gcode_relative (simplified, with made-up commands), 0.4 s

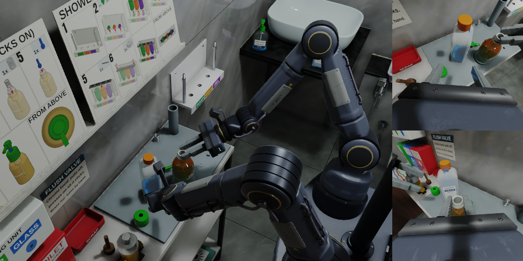R 534 -8 157, 67 61 -43, 68 -74 0, 26. L 520 161 149, 57 -42 -71, -59 -81 1, 70. Base. Camera 100 729 1098, 34 -63 -70, -88 -48 1

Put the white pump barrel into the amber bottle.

T1 G91 G1 X0.0 Y0.0 Z0.0 A0.0 B0.0 C0.0 S40.5
T2 G91 G1 X0.0 Y0.0 Z0.0 A0.0 B0.0 C0.0 S70.6
